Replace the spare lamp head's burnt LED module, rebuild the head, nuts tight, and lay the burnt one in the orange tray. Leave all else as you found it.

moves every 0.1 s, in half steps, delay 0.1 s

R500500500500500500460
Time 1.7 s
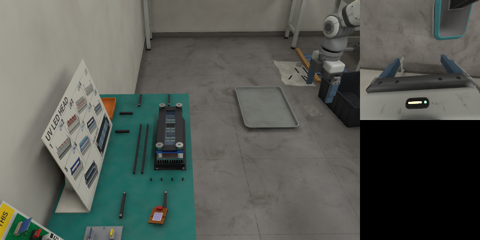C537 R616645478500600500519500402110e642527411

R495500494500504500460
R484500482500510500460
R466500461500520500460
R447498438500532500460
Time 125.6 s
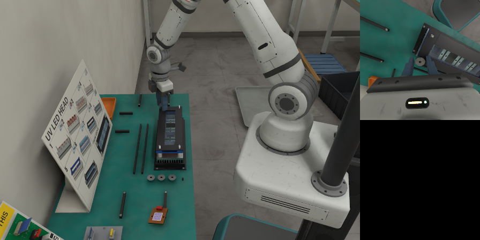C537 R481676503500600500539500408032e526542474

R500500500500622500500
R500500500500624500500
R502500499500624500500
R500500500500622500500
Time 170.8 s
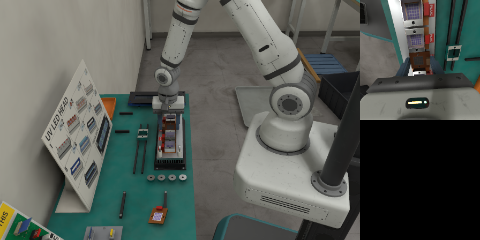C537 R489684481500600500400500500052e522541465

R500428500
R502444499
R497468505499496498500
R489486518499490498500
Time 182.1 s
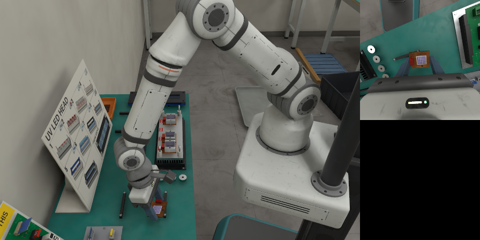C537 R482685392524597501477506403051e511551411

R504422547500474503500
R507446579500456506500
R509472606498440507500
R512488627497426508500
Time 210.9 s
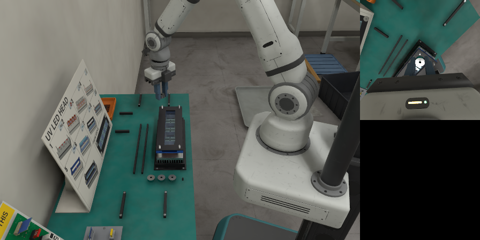C537 R481665503500600500573500569023e532537470

R500500500500500500500
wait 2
R500510500
R500522500
R498536501
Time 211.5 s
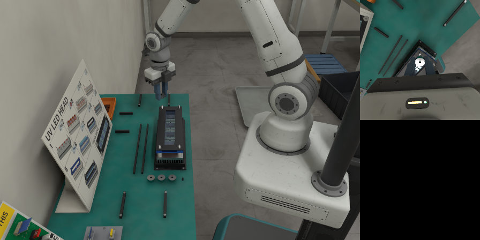C537 R481666503500600500572500569023e532537470

R498542501
R500534500
R500522500
hold
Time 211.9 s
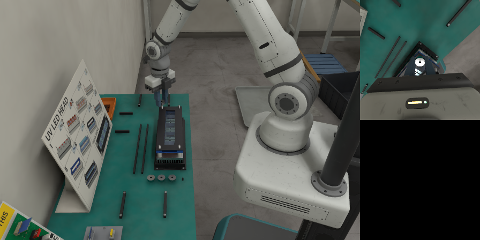C537 R481673504500600500572500569023e527541473

R500504500
hold
hold
R500496500
R500486500
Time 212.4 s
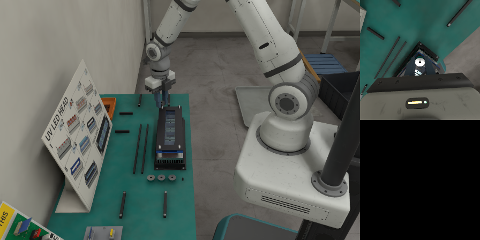C537 R481674504500600500572500569023e527541473

R500468500
R500454500
R500460500
R500474500
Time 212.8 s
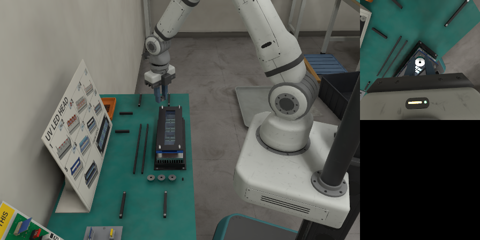C537 R481667504500600500572500569023e530538471

R500488500
hold
hold
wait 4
R502510499
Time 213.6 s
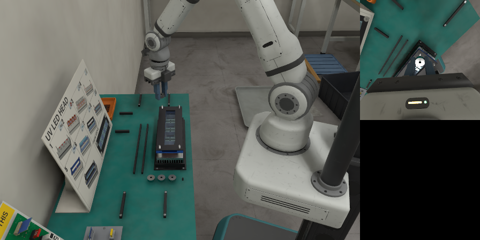C537 R481665504500600500572500569023e532537470

R502522499
R502536499
R502542499
R502534499
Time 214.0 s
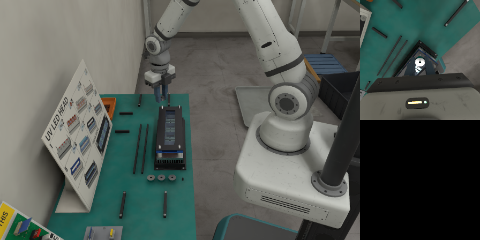C537 R481669503500600500572500569023e530539472

R500520500
R500508500
hold
hold
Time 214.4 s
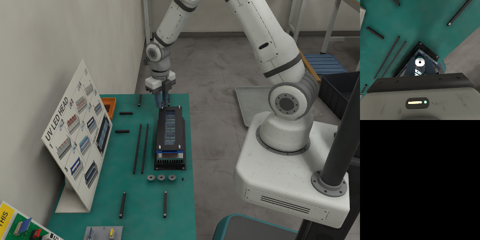C537 R481674503500600500572500569023e527541473

R500500500
hold
R500504500
R500506500500502500500
R500506500500516500500
R501504502500538500500
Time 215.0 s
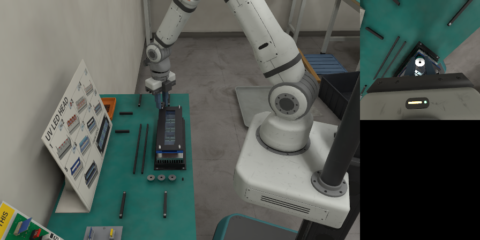C537 R481675503500600500573500569023e526542474

R501502502500574500500
R501500502500604500500
R501500502500618500500
R503500500502622499500
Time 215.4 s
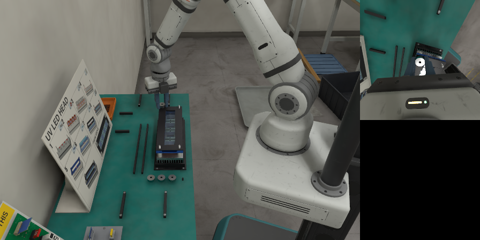C537 R481676503500600500593500536023e526542474

R503500500502624499500
R503500500500622500500
R503500500500622500500
R503500500502622499500
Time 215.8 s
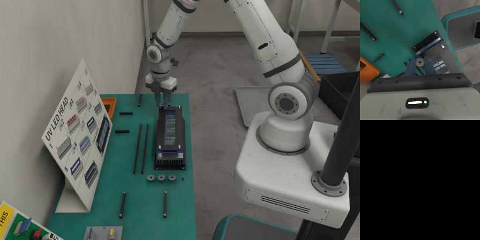C537 R481676503499600500581500441023e526542474

R504500499502622499500
R504500499500622500500
R503500497499624498500
R503500497499624498500
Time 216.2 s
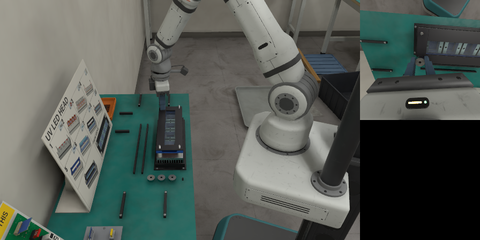C537 R481676503499600500516500401023e526542474

R503500497500622500500
R500500497499622498500
R500500497499622498500
R500500497500622500500
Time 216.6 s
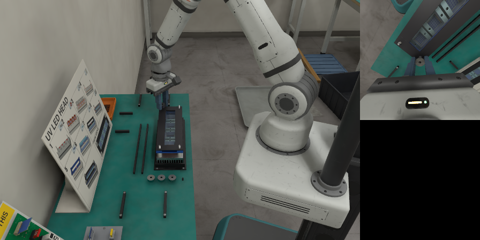C537 R481676503500600500425500434023e526542474

R500500497500622500500
R500500497499624498500
R500500497499624498500
R499500498500622500500
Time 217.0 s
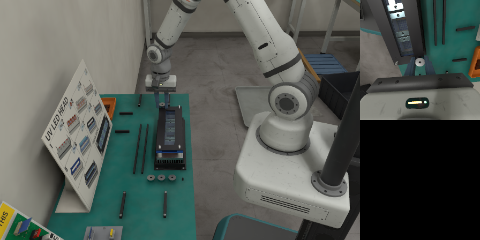C537 R481676503500600500400500506023e526542474

R499500498500622500500
R499500498500620500500
R499500498500606500500
R499500498500586500500
